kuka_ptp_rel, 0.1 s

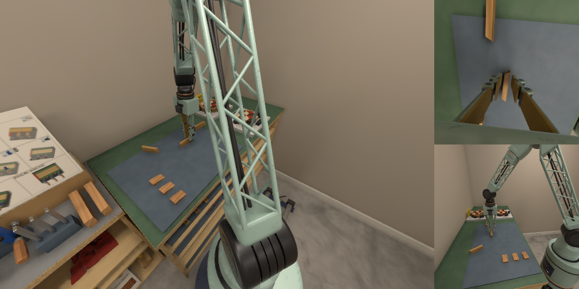R joints 30 28 115 6 39 58, 606 -308 59, 0 7 -100, -100 4 0, 29. Torso joints 23. Base. Head -52 41. Camera 32 144 601, 47 -59 -66, -79 -62 0

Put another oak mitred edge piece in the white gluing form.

GRIP(10.3)
